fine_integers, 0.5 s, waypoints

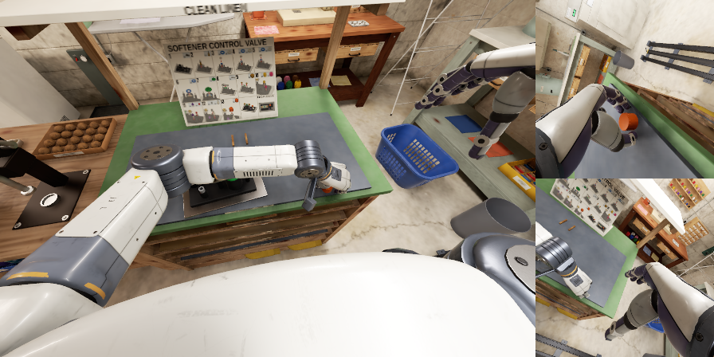R 290 -346 1195, 0 0 -100, 100 0 0, 96, tips 15 -12 123, 21 106 124, 4 106 125, -13 107 122, -28 104 102. L 376 -271 872, 32 -11 -94, 34 94 1, 43, tips 15 -18 124, 24 -76 126, 7 -76 125, -10 -40 66, -21 -39 60. Base. Head -11 57. Camera 119 -13 1389, 54 -10 -84, -19 -98 0
28977,-34569,119495,-22209,-22213,-2,9600,1495,-1203,12307,2111,10564,12424,395,10632,12533,-1254,10668,12163,-2813,10436,10223,37603,-27069,87175,4914,27534,-776,4336,1518,-1754,12395,2387,-7598,12563,685,-7582,12484,-979,-4037,6570,-2143,-3911,5981,0,0,0,-1924,9941

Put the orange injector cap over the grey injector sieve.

28999,-34594,119507,-22215,-22217,-6,9600,1492,-1200,12307,2112,10562,12425,393,10631,12533,-1256,10666,12164,-2814,10435,10224,37611,-27052,87163,4910,27530,-772,3092,1523,-2415,12484,2388,-6722,12566,638,-6861,12538,-982,-4037,6528,-2161,-3915,5935,-1,-40,0,-1898,9936
